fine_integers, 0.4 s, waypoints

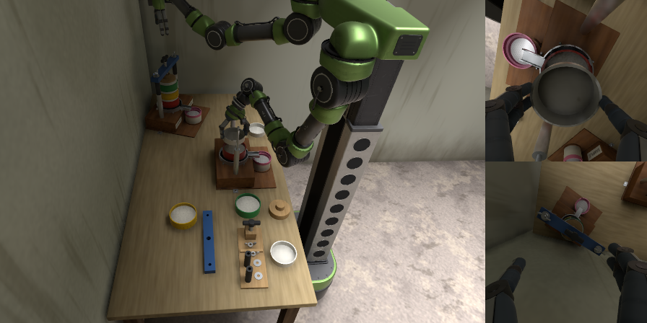R 661 -642 514, 0 0 -100, -34 94 0, 124, tips 0 -71 146, 12 70 147, -12 70 147. L 326 -189 205, 0 0 -100, 95 30 1, 95, tips 0 57 145, 12 -55 146, -12 -55 146. Base. Camera 454 1000 1135, -11 -73 -68, -99 10 6
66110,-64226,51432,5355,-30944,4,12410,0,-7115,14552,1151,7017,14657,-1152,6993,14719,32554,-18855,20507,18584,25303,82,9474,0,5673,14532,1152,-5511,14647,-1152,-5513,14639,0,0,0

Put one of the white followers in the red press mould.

66108,-64205,51433,5354,-30942,6,12370,0,-7109,14557,1151,6959,14620,-1151,6996,14714,32076,-17374,17211,18595,25299,78,8026,0,3641,14563,1152,-3893,14667,-1151,-3897,14658,-5,-15,-1
